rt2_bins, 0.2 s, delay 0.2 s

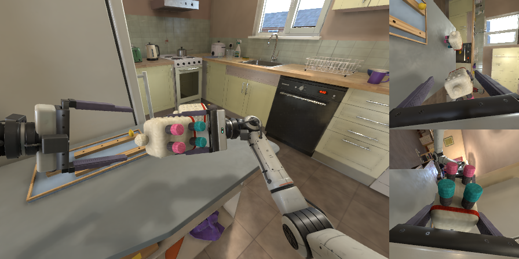R 551 -27 189, 1 100 1, 46 -1 89, 102. L 529 107 221, 48 -80 -37, 28 -26 92, 128. Base. Camera 157 -17 453, 83 -16 -54, -19 -98 0

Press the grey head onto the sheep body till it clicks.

0 127 128 129 127 122 127 71 125 121 125 109 133 106 0 128 128 128
